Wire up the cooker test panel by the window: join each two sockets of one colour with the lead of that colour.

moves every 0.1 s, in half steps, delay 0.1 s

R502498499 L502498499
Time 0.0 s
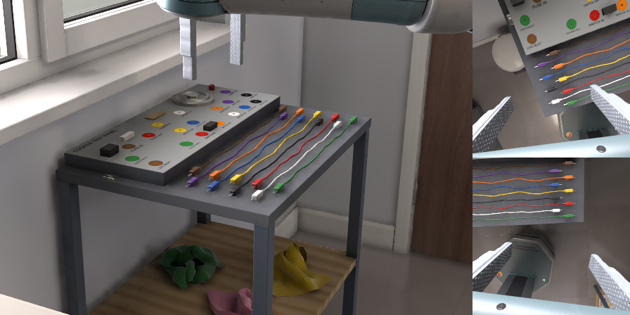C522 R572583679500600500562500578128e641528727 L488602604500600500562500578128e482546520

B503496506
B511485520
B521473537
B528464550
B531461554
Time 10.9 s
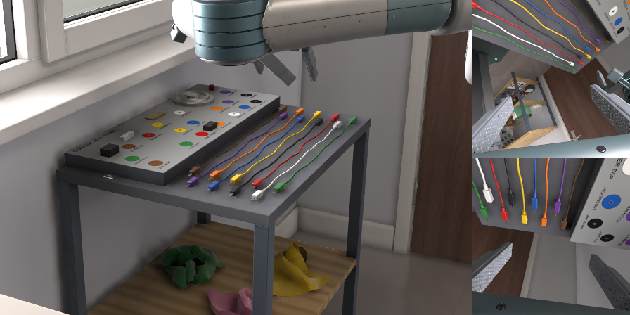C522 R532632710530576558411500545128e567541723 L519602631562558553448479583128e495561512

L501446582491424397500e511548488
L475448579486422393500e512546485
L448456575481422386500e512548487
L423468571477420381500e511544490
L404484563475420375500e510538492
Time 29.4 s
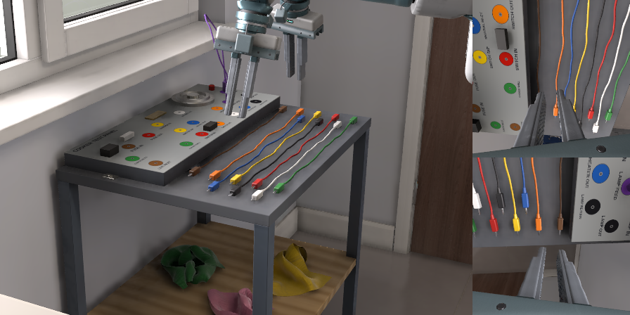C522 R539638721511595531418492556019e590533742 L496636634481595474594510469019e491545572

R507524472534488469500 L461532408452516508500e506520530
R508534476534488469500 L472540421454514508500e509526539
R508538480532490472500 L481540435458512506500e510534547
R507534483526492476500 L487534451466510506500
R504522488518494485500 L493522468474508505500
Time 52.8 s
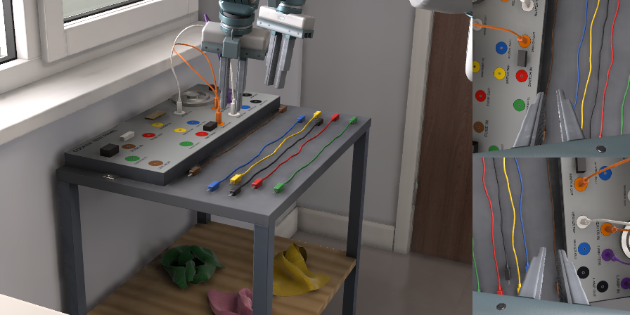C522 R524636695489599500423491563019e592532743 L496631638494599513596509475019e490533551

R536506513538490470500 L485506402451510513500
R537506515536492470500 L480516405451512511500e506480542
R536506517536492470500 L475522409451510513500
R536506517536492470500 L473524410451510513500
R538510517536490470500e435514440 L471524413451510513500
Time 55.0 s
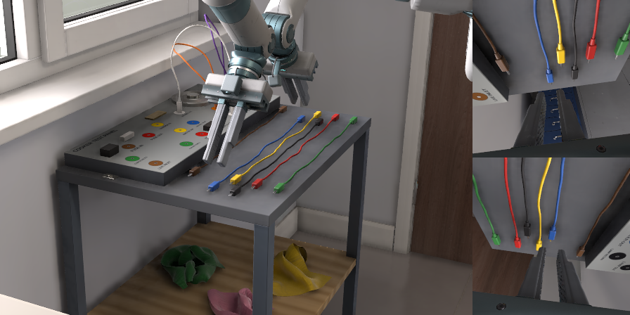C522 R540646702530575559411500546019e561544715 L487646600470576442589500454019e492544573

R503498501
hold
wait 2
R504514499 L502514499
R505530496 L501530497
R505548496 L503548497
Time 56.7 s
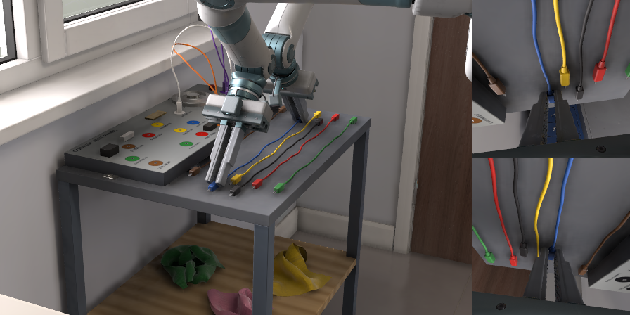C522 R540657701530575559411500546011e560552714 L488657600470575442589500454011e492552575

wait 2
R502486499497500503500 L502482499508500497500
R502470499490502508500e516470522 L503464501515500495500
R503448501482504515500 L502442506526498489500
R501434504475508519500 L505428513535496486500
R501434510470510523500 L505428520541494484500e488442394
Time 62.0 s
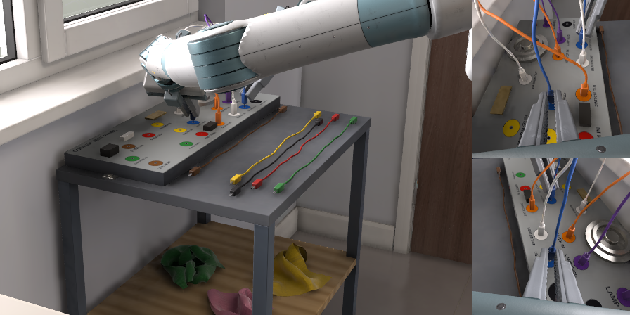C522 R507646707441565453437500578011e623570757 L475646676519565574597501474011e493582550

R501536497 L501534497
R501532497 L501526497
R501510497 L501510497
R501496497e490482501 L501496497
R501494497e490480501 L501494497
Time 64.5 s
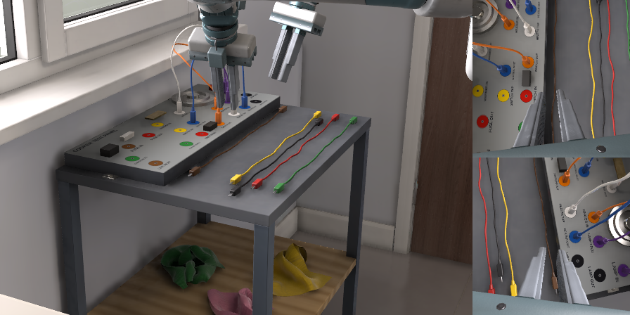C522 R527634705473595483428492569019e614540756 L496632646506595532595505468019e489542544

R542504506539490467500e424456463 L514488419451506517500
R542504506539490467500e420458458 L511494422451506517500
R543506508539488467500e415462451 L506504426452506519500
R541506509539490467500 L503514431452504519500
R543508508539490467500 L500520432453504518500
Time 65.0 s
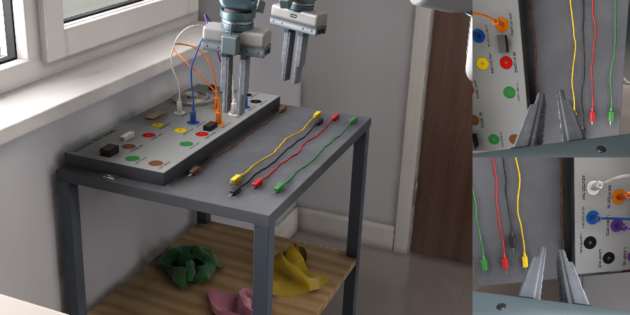C522 R535636707496600509421492560019e599531747 L498632631494600498593505462019e490531554

R544508510540490469500e418494448 L500524432453504518500e511488581
R546508509540490469500e424516452 L497524431453506517500e513490580
R546510509540490469500e423524451 L500526432451506517500e515500586
R543516508539490467500e422530447 L501528436452506519500
R541524507539490467500e424550446 L503534442453506518500e511542587
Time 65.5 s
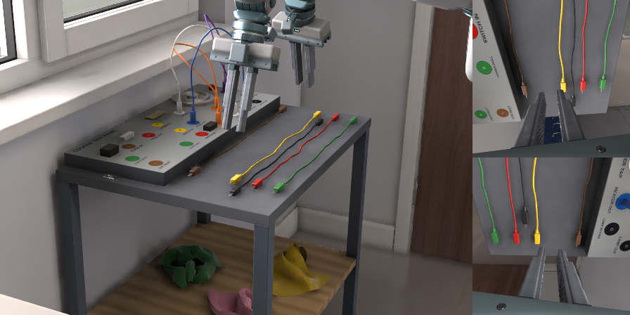C522 R544638709516592536415494553019e583532737 L497638617481592466591503458019e493530570

R537536502537490468500e423566442 L506542449453504518500e509570581
R532540500534490471500 L507544459459504516500e511574573
R523534500528492477500 L508538470467504514500
R516522498518494485500 L508524480478502510500
R510510499
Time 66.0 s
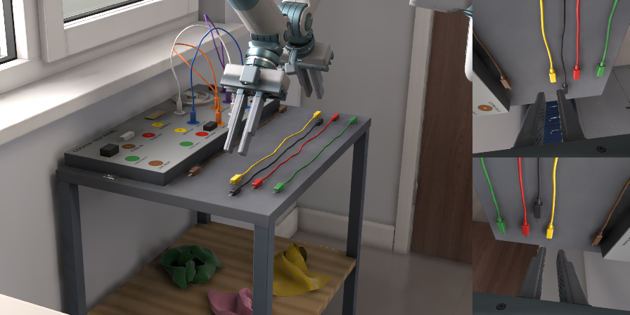C522 R550645710530577557411500546019e570543727 L498646609471577443589500455019e495541584

hold
R504500499502500499500
hold
hold
hold
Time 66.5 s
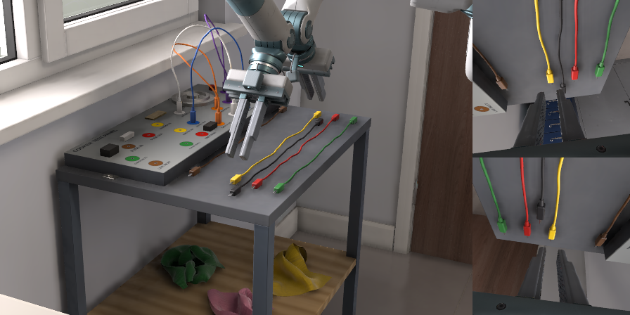C522 R551646710530575558411500546019e569544725 L498646608470576442589500455019e496542586

hold
R502498499
R502500499
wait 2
R504514499 L501514497
R505530496 L503530497
R505548496 L502548495
R502554495 L503554497e496558501
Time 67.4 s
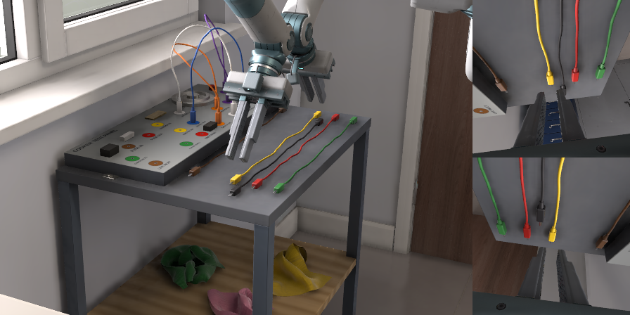C522 R551649710530575558411500546019e568547725 L499649608470576442589500455019e496545586

R503544497 L503544497e497556497
R503528497 L503530497e497548491
R504514499 Le497532491
hold
hold
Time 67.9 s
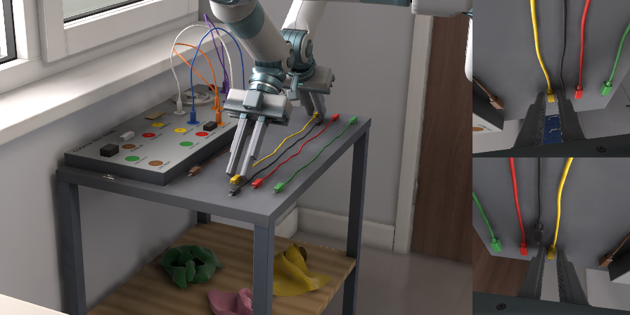C522 R551657710530575559411500546019e567552724 L499657608470576442589500455019e495553585

R502498499500500500481 L500498500500500500481
hold
hold
hold
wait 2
R501484497498502505500 L502484499506498498500
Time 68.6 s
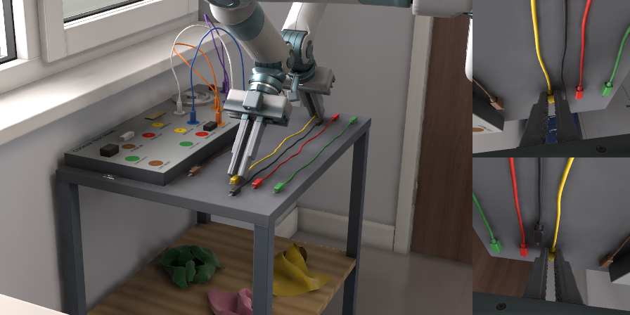C522 R551657710530575559411500546011e568552724 L499657608470576442589500455011e495553585

R501470497493506511500 L502468499514496497500
R500448494488512521500 L499446496526494495500
R497436491485518529500 L497432492533492493500
R490436484480522534500 L490430489541490490500
R485442482478524535500e560452551 L485438486543488489500
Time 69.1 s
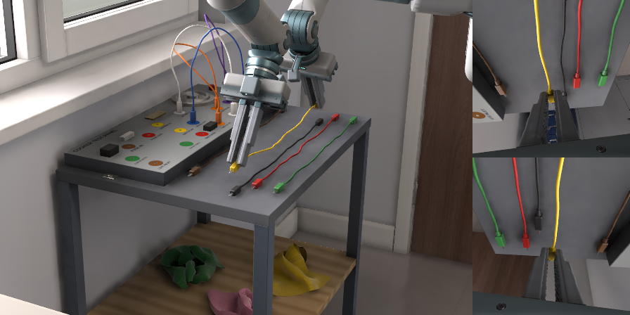C522 R551648708523584550416491554011e576544732 L498647607475586455591505459011e491544570

R483448481479524537500 L480446486545488490500
R480452479479524537500 L478448486545488490500
R480454479479522537500 L479448488545488490500e502470353
R478454480479522537500 L481448488545488490500
R478454480479522537500 L481452488545488490500
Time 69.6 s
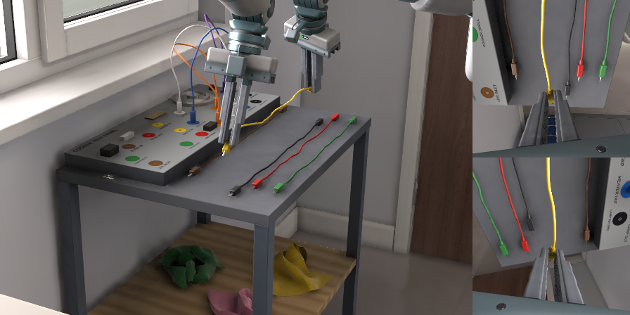C522 R546638704506594534430480569011e588536742 L493636605485597483595510469011e490536539

R478456478479524537500 L479460488545488490500
R475464477479524537500 L476474487545488490500
R472474476477524538500 L475484488545488490500
R469484473477522538500 L475492488545488490500
R469490471477522538500 L473494490545488490500
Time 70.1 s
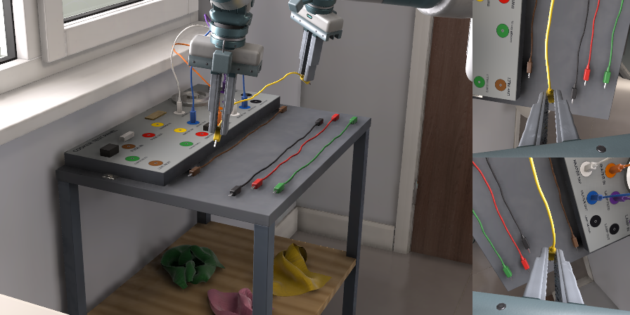C522 R540631700485597519449476583011e600537749 L488631603492599514598511481011e495540511

R469494471479522537500 L473494490545488490500
R469496471479524537500 L473492490545488490500
R467496471479524537500e530538519 L474494492545488490500
R467494471477522538500e526542514 L475492500546488492500e546534427
R465494472477522538500e523542511 L481496526544488493500e523530456
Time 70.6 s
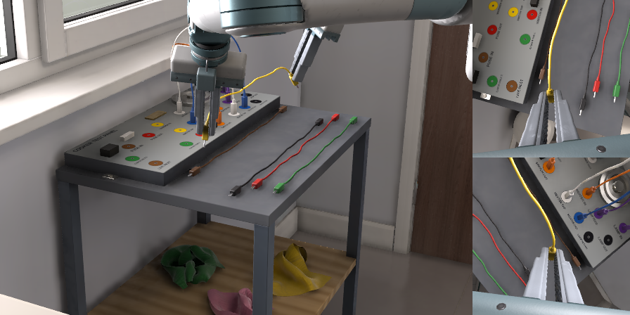C522 R533630694462592510470478593011e607544753 L483630601497589545599508493011e505549491

R464494470479522537500e516552509 L486496556540488492500
R455496463481522536500 L494502593536490494500
R443498452482520534500 L499504619532492493500
R424500435483518531500e441558472 L500506633530492494500
R410504419484516527500 L495506637528492495500
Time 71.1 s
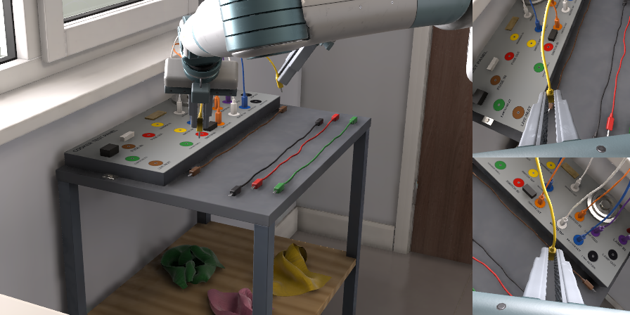C522 R523630685442581505490487599011e605555752 L481631619497576565600503501011e502555496

R401506410485514524500 L479508633522494497500e455532601
R397506405487512524500 L462508628516496498500e457526606
R393506412489512523500 L447510622e459524614
R392508421488512521500 L436508620506498500500e464524616
R384512447491510518500 L431510617504498501500
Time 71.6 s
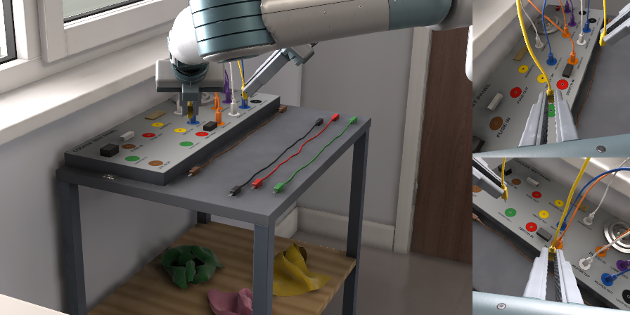C522 R501632667430572504501495600011e585567739 L472633645497568573600500504011e493560517

R377516471492508513500e442536442 L430510614504498501500
R372520492495506510500e450524448 L430510614504498501500
R375522501496504508500e456520452 L434512608
R398530506498502507500e463524456 L446520589503498501500
R426536507 L463530564
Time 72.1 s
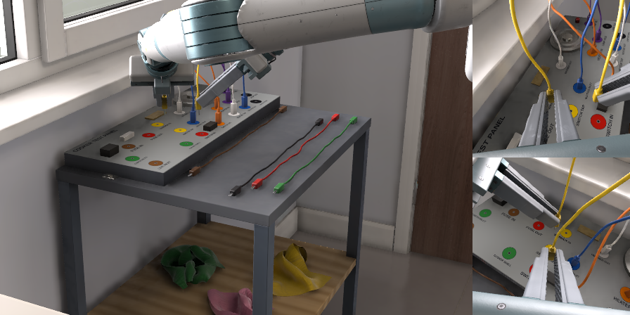C522 R475637663426567505506499600011e574573728 L458636668497566575600499504011e490569541

R457534504 L480530534
R482528504 L493526515
R496518501 L499514504
hold
hold
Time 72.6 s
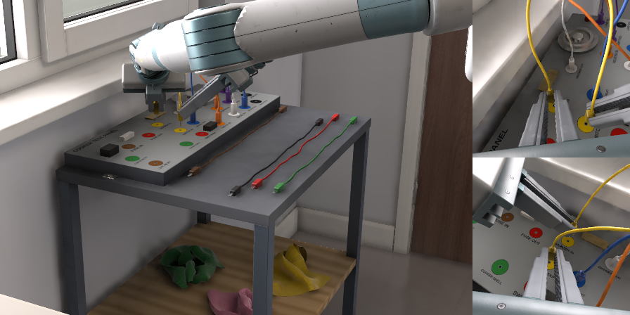C522 R470642664425566505506499600011e572577725 L455641673496565576600500505011e491573546

hold
L502498499
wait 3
R503496501 L503498501
hold
hold
R502498499 L507500502
R499500498 L507504502
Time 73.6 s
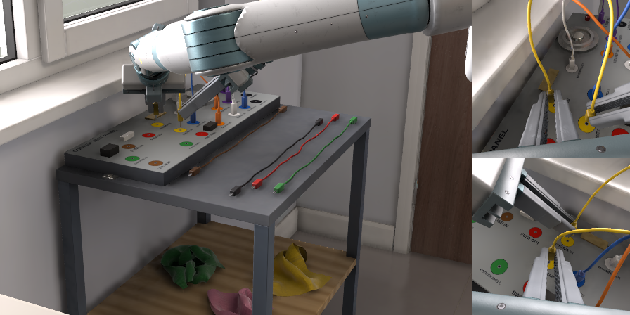C522 R470642664425566505506499600011e572577725 L455642673496566575600500505011e491574546

R499504498 L507508502
R501506497 L504508501
R502510499 L504510501
R503512501 L504512501
R503520501 L504520501
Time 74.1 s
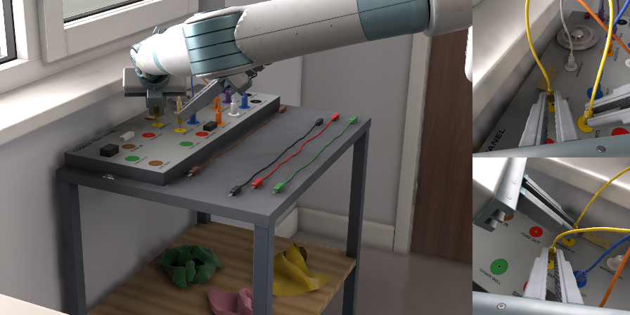C522 R469644664425566505506499600011e572578724 L456644673496566575600500505011e491575547

R503526501 L504526499
R503534501 L504536499
R503542501e499520490 L504548501
R503536501e499516492 L503536501
R503532501e497510492 L503524503
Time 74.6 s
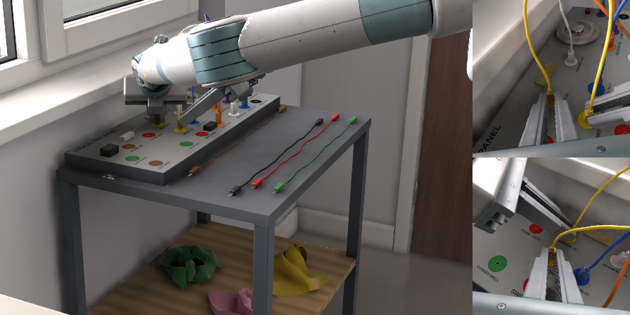C522 R469647664423564505506499600011e573581724 L456648673495564576600501505011e492579547

R501516502e497500497 L503510501
R501498502e494486500 L503496501
R503492501498500494500 L504494501
hold
hold
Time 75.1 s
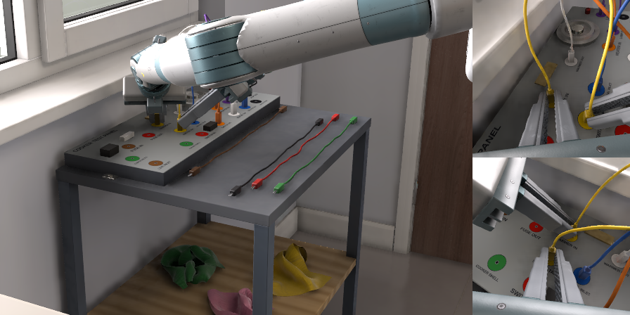C522 R469648664425566504505500600011e573580724 L455648673496565576600500505011e492578547

L504494501
hold
hold
R503492501501500502510 L504494501500500500510
R503492501501500502505 L504494501500500500505
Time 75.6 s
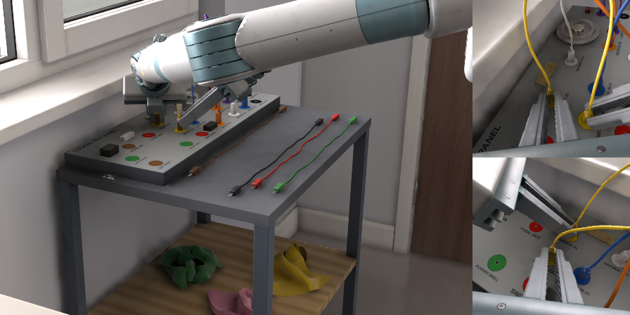C522 R469647664425566504505500600021e573580724 L455647673496566575600500505020e492577547

hold
hold
R508494499 L502494495
R520480497 L503480484
R539462497502498495500 L512464466498500501500e493466468
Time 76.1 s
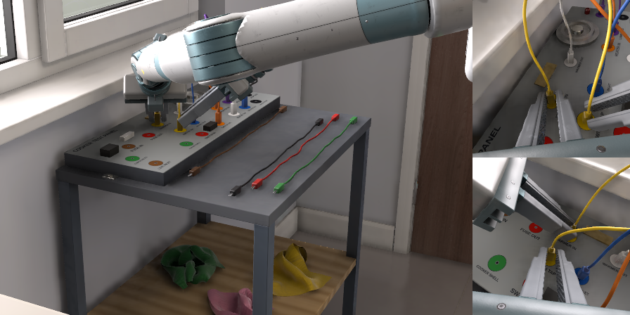C522 R470646664425566504505500600016e573580725 L456646672496566575600500505016e491577546

R561450493507494489500 L525450445492502503500
R576448488512488481500e499428522 L542450426483504506500
R586458487517482471500e493416515 L561460415473508507500
R588468484520478466503e485408505 L577472412467510507503
R588474484520478461500 L583480410462510507500
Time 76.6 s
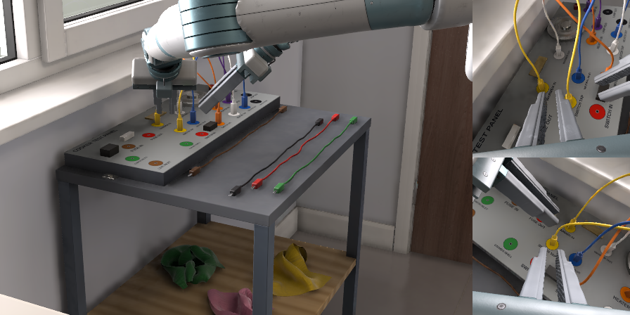C522 R484637662434575504496491600019e573566729 L464638658496574567600504502019e489560535

R590478492522476460500 L587482408460510508500
R589478505522476460500 L588482406458510508500
R591482523522476459500 L585484409458510508500e503430490
R591484542522476459500 L578488415458512508500
R590484557522476459500 L567492426456512507500
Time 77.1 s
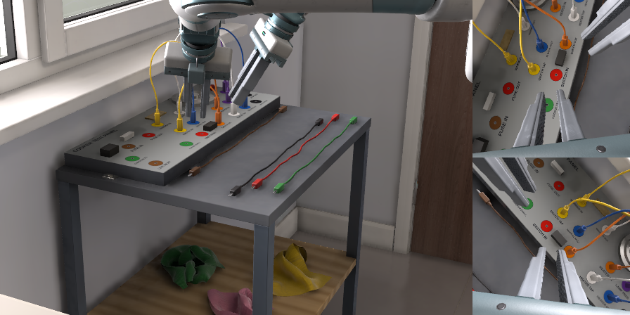C522 R502633664456589508476480595019e573550730 L481635639495589545599509493019e490545530

R590486564522476460500e520438516 L556498436456512507500
R591488566522476460500 L548502445454512508500
R591490566522476460500 L542504449454512508500
R591498566522476460500 L540504450455512510500
R586504563522478460500 L538504451455512510500
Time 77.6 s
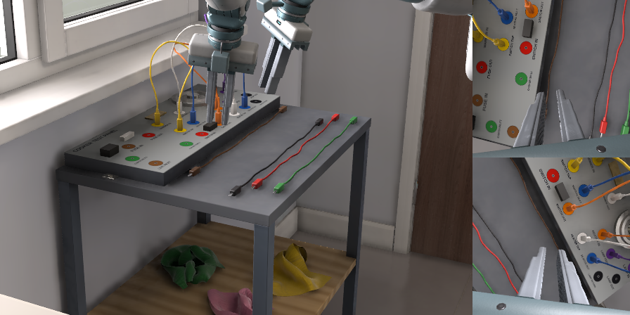C522 R520631677479596517453475585019e578539734 L491635627492598516598511482019e490535539

R583512562522478460500 L538506451455512510500
R581516561522476460500 L536506451455512510500
R581518561522476460500e495494493 L537508449455512510500
R582518560522476460500e496494495 L537506449455512510500
R582518560522478460500e494498494 L537506449455512510500
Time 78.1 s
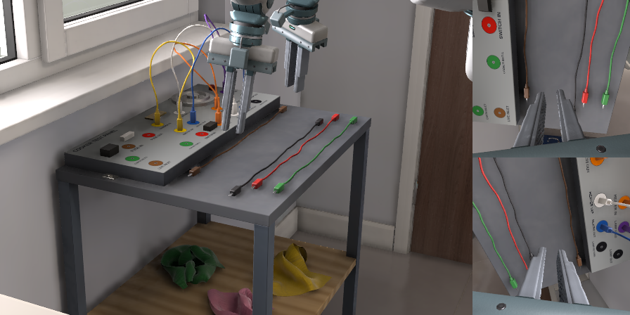C522 R537635690502595530433479572019e579537734 L498637617485598485595510470019e491530555

R583520560523478462500e490500491 L537508449456510509500
R581522556523476462500e488510491 L535512449456510509500
R575528552523476462500e480518484 L532520453456510509500
R570532541522476460500 L532528459456512509500
R562538533522476460500 L530536464456512509500e517560596
